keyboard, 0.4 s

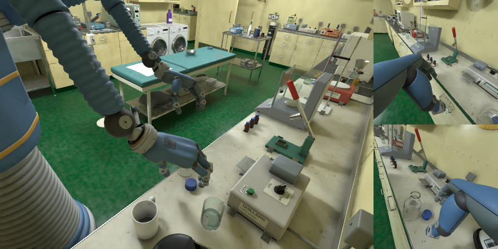R 25 555 512, 16 97 16, 99 -15 -6, 104, tips 27 10 198, 37 140 200, 7 139 200, -22 140 194. L 50 496 893, 28 77 -58, -90 0 -44, 104, tips 26 -9 198, 37 -139 200, 7 -140 200, -22 -141 194. Camera 1541, 4 56 83, 100 -6 0

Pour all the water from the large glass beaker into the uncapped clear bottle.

R> a5 r11 s18 i6 e14 l4 x1
